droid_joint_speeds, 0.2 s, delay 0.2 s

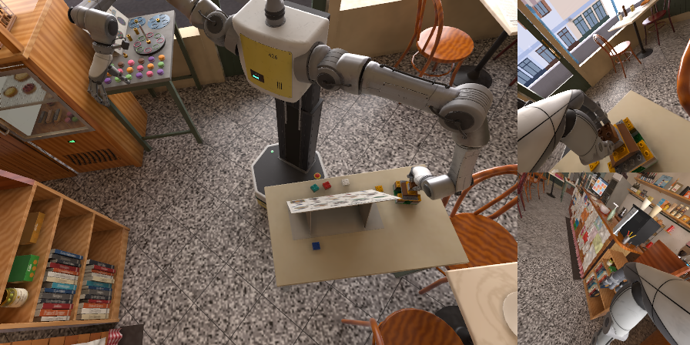R joints 56 112 -48 112 -81 56 -157, 502 -438 555, 0 0 -100, 100 0 0, 104, tips 9 -10 133, 25 112 135, 6 113 135, -11 113 131. L joints -1 100 -88 81 -45 49 -21, 17 677 125, -1 0 -100, 87 49 0, 26, tips 15 -30 134, 26 -71 135, 6 -71 135, -11 -47 60. Torso joints 862. Base. Camera 750 503 1268, -32 -34 -88, -57 81 -11

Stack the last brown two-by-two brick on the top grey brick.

[0.00, 0.00, 0.00, 0.00, 0.00, 0.00, 0.00, 0.00, 0.000, 0.000, 0.000, 0.000, 0.000, 0.000, 0.000, 0.000, 0.000, 0.000, 0.000, 0.000, 0.00, 0.00, 0.00, 0.01, 0.00, -0.01, 0.00, 0.89, 0.000, 0.000, 0.000, 0.000, 0.000, 0.000, 0.000, 0.000, 0.000, 0.000, 0.000, 0.000, 0.000, 0.000, 0.000, 0.00]
